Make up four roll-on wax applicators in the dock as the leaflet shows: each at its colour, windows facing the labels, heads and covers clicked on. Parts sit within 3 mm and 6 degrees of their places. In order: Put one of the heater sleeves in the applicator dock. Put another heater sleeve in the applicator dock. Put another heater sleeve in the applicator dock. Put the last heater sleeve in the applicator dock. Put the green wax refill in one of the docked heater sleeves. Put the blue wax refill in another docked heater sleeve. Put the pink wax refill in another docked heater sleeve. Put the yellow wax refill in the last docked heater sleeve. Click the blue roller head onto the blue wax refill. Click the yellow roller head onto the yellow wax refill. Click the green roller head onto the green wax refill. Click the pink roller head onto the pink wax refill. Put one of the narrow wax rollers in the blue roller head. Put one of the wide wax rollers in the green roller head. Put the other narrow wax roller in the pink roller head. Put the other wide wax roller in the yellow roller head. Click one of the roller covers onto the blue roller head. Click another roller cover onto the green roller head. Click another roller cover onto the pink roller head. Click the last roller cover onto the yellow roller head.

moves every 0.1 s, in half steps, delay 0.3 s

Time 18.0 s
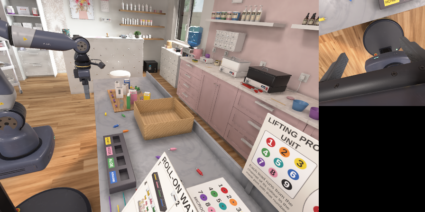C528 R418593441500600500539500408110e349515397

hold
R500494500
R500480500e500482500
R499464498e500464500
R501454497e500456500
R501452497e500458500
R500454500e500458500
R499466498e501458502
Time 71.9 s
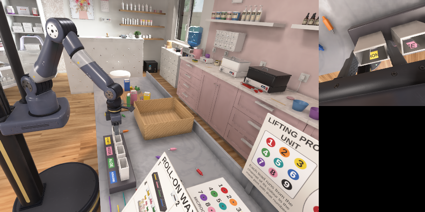C528 R455641428499600500536500407057e399522445

R498498501
hold
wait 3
R499500498500500500511
hold
hold
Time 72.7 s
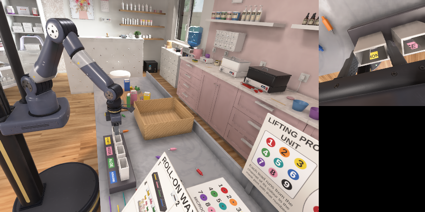C528 R455642428499600500536500407057e400523445

R498498501
R498484501
R498460501
R501430506
R501404515500504500500
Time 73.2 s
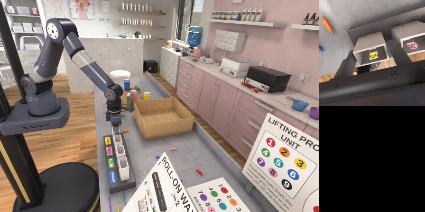C528 R455641427499600500536500407068e400523445

R501396538500506500496
R499406565500508500500
R500424587500508500500
R501448602501508502500
R502470613501510502500
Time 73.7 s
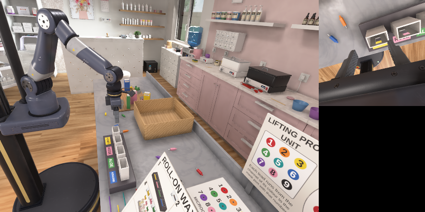C528 R455619433500600500533500406064e389515450

R500484618500512500500
R498494619502512499500
R500504618502510499500
R501512620502510499500
R501516620502510499500
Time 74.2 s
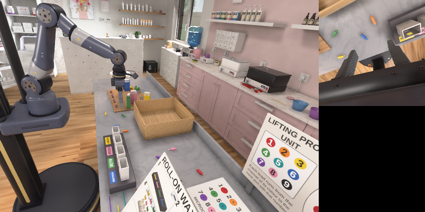C528 R455608463500600499523499403064e382510462

R500518618502512499500
R500520618501512502500
R502520617503510501500
R501524615502508499500
R499530612502508499500
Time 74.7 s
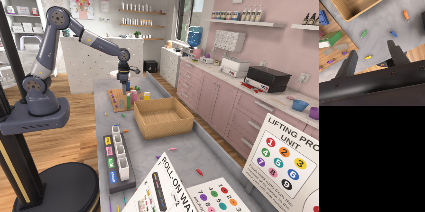C528 R455612496500600499513499401064e385512474

R500536609502506499500
R500540587502504499500
R500542551502504499500
R500532522
R498514505
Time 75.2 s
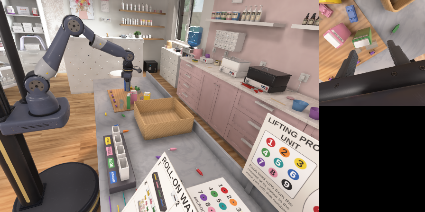C528 R455620527500600499506499400064e391520489

hold
hold
hold
hold
hold
R499498494
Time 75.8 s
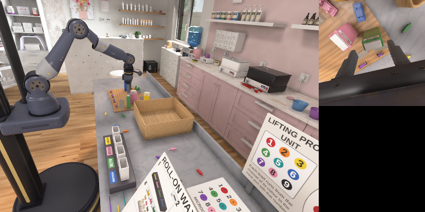C528 R455626532500600500504500400064e394524494

hold
hold
hold
R505498469
R509496440
R510496430500500500500
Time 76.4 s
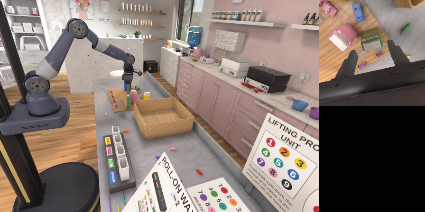C528 R455626532500600500504500400064e394523494

R508496438
R505498464
R501498488
hold
hold
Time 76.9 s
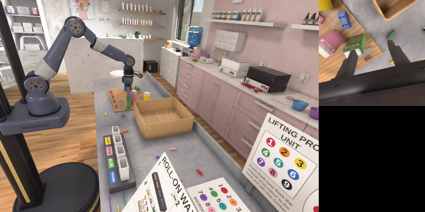C528 R458625518500600500504500400064e395521488

hold
B500501500
B501510500
B503524500
B505534500
B505534500
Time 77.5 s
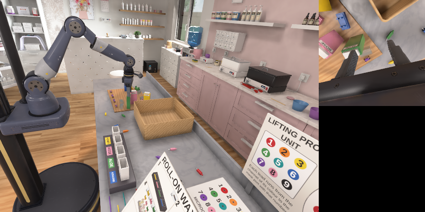C528 R458625518500600500504500400064e395521487

B503524500
hold
hold
hold
hold
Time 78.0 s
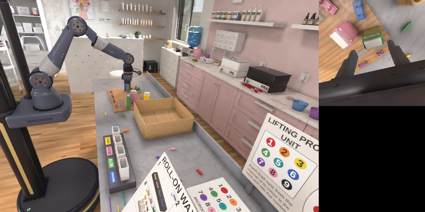C528 R454626533500600500504500400064e391521502

hold
hold
hold
R499528498
R499554498
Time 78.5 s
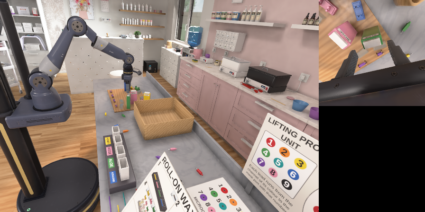C528 R454625532500600500504500400064e391521502

R498558496
R498544496
R497524499
hold
hold
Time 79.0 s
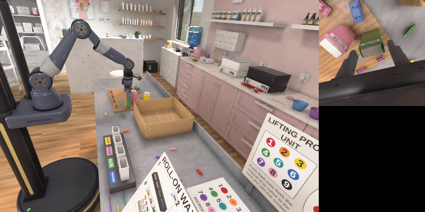C528 R454636532500600500504500400064e395524503

R498498496500500500474
hold
R499498498
hold
hold
hold
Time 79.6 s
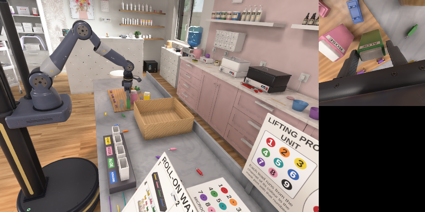C528 R454638532500600500504500400054e396526504

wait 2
R499474489
R502448472
R506440435502496499500
R509446400500494500500
R509454382500494500500
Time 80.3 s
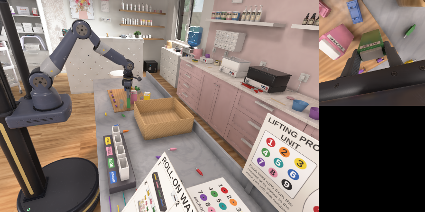C528 R455634530500600500504500400049e395525503

R511460377500494500500
R511468377498492501500
R512470374498490501500
R511472372500490500500
R511472377499492498500
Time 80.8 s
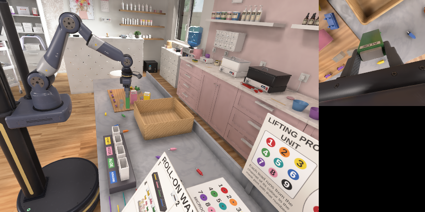C528 R458622502500600501510501400049e390517489

R512474374497492499500
R511476377498490501500
R511478377500490500500
R510478375499490498500
R511478372497490499500
